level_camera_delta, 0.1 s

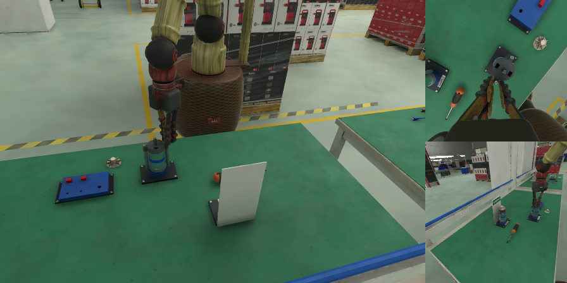R -127 527 717, 0 100 0, -77 0 64, 13. Base. Camera 677, 3 60 80, 100 -4 0

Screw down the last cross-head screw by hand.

R497500502500439500500
